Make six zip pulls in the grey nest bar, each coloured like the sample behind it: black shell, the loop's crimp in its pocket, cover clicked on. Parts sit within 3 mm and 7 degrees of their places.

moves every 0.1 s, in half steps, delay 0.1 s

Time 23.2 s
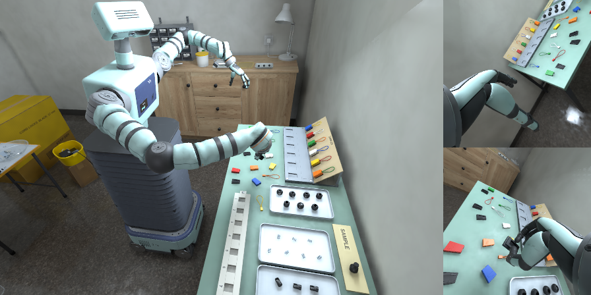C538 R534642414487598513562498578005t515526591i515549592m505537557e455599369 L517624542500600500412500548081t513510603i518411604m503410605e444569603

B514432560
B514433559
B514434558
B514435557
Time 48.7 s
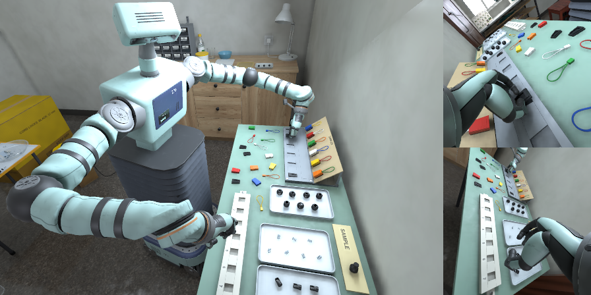C538 R496631325500600500582500558015t514520591i514559591m505536562e407582322 L578665476480598508518496598005t515474591i516450591m505463557e532607531

L498506502
L498502502
L500500500
L502498500
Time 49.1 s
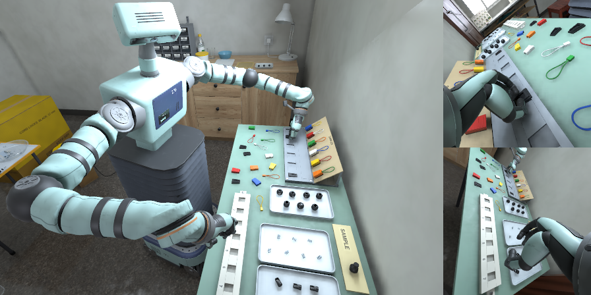C538 R496631325500600500582500558015t514520591i514559591m505536562e407582322 L578667476480598508517496598005t515474591i516450591m505463557e532608530

L504496499
L504498499500500498500
L500500500497500486500
L494502501495500476500
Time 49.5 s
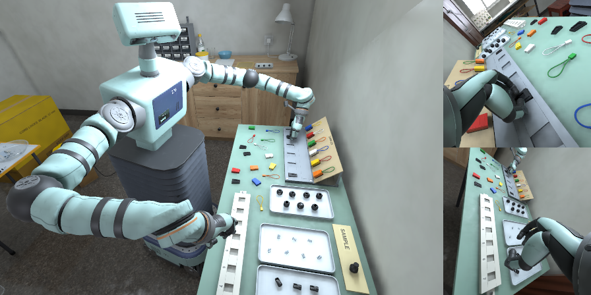C538 R496631325500600500582500558015t514520591i514559591m505536562e407582322 L580667476481598507517496598005t515474591i516451591m505463557e532609529

L494500503497500482500
hold
L498498500i500501500m500500499
hold
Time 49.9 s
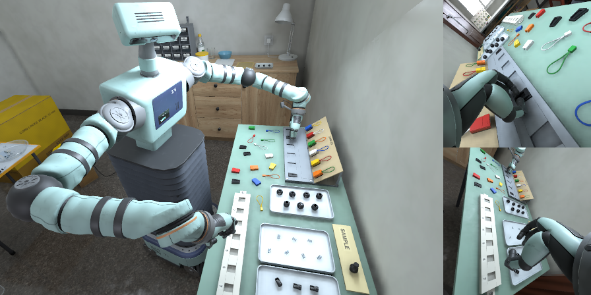C538 R496631325500600500582500558015t514520591i514559591m505536562e407582322 L579667476492599506517496598002t515473590i516453590m505463557e530609534

hold
Lm500500501
Lt499501500i499495501m500500503
Lt499505500i498490501m500500505
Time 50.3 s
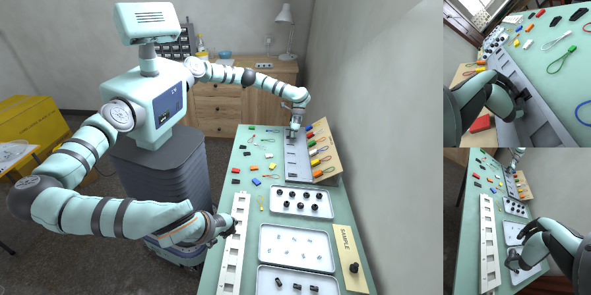C538 R496631325500600500582500558015t514520591i514559591m505536562e407582322 L579668476492599506517496598002t515473590i516453590m505463557e529609535

Lt499507501i498489501m500500505
Lm500500502
Lt500503500m500500502
Lm500500501
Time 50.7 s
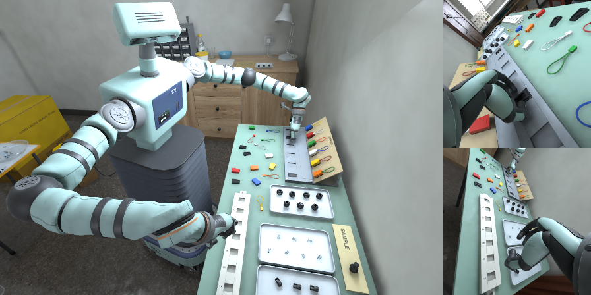C538 R496631325500600500582500558015t514520591i514559591m505536562e407582322 L579668476491599506517496598014t514479591i514442591m505463561e529609534

hold
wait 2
L498472500t500496500i500505500
L494446501t500498499i500502499m500500499
L476432503495498497500t500498500i500502500m499500500e493462536
